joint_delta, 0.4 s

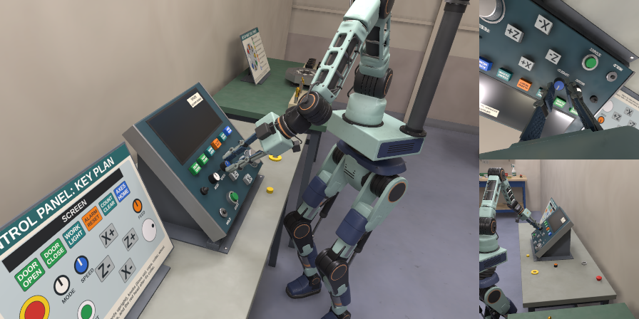R joints -33 37 -3 104 -66 45 -102, 599 126 982, 54 -46 -71, 7 86 -51, 25. Torso joints 388. Base. Camera 991 962 1480, -39 -79 -47, -91 40 9

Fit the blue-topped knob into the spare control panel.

R503509496498493492506491 B500500500
